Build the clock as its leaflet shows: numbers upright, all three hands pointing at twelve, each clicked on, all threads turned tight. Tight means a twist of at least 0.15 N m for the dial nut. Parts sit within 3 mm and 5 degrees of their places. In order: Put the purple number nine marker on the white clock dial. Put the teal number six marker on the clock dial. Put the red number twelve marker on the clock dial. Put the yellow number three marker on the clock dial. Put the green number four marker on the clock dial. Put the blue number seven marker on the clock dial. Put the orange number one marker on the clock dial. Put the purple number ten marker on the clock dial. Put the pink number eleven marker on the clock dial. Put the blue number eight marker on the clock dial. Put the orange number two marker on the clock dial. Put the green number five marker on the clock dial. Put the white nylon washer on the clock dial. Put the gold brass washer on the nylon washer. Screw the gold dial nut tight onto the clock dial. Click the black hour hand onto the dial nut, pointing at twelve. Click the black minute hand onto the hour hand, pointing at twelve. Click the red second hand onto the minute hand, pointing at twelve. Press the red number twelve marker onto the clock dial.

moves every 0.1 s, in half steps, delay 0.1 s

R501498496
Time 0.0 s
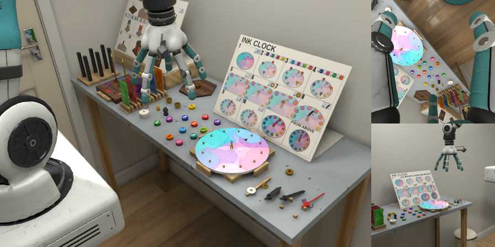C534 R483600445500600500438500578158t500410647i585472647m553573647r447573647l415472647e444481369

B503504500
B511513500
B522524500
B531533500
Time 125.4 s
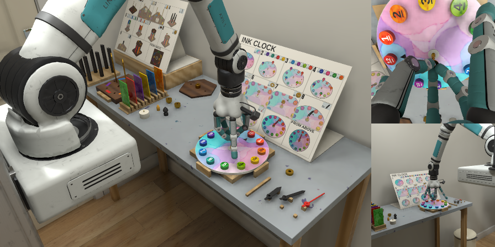C534 R524662471500600500405500532004t500491646i595469643m507508646r494508646l411471645e485514432

hold
R500484498r503496497l499500499
R500468498t500500498m498500498r501499498l493498496
R500450498t500492500i510497493m503506499r496505499l484495490
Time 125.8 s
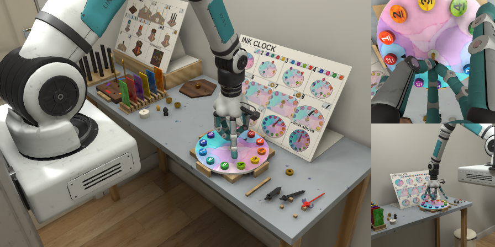C534 R524660472500600501405500532004t500491646i595469643m507508646r494508646l411471645e484511431

R500440498t500487501i514495489m505509500r494510500l483494489
R500444498i514495489m505509501r494510501l484494489
R499458496498500500500l488496491
R499478496m502503501
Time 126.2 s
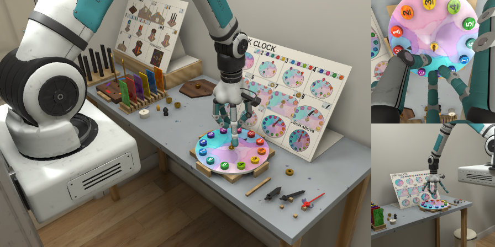C534 R524649471500600501405500532024t500479646i604466637m511516646r489516646l392465633e480505427

R500492498i504499497
Ri504499497
hold
Ri504499496
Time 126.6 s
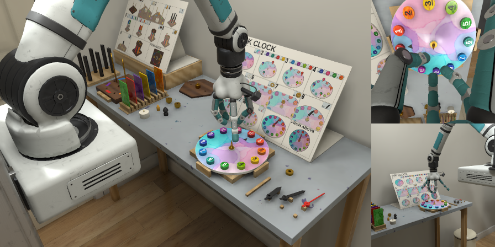C534 R524647471500600500405500532028t500478647i609465633m513517646r487518646l388464630e480504427

hold
Ri504499496
Ri502499498
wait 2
R515498487t500498500i504499496m501502500r499501500
R531498475500502500500
R552498463502512500500
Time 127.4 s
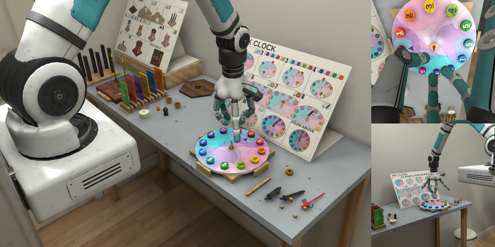C534 R527648469500600500405500532030t500477647i609465633m513519646r487518646l388464630e481505426

R567498456502522500500i502499498
R579498448500530500500
R584498445498538500500
R586502443500540500500i504499496
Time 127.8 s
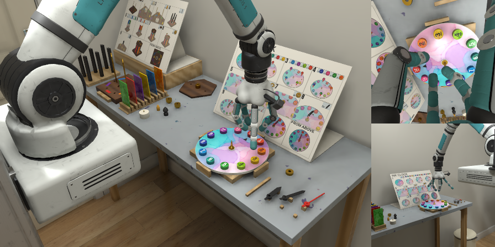C534 R543647459500600500415500552031t500476647i608465633m514519646r486519647l388464630e489508420

R584508443500540500500
R577530447500542498500
R565550455498542498500
R544568470498540500500
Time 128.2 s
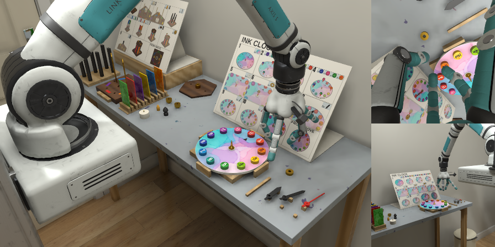C534 R560654448500600500435500576031t500476647i608465633m514519646r486519647l388464630e500516416

R523572484500538498500
R507564493500534498500
R501546496500528498500
R498524498
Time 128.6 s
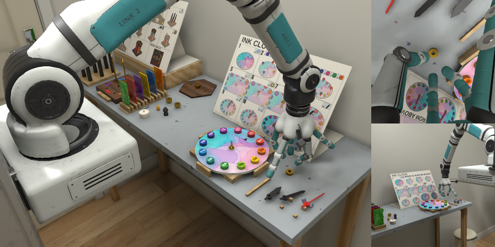C534 R564668446499600500456500590031t500476647i608465633m514519646r486519647l388464630e506526417

R498506500500504498500
hold
hold
hold
